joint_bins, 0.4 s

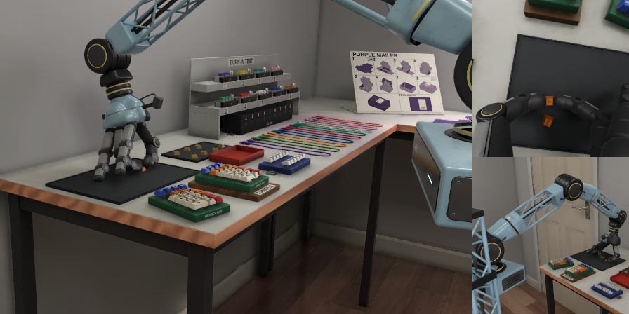R joints 24 60 13 69 -12 75 -90, 764 -225 6, -36 9 -93, 18 98 3, 17, tips 0 -21 158, 30 125 157, 0 19 160, -30 125 157. Torso joints 456. Camera 286 900 340, 21 -95 -24, -97 -23 4

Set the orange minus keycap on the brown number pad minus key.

128 129 128 127 128 128 128 17 128 131 128 128 128 128 128 124 128 128 128 128 128
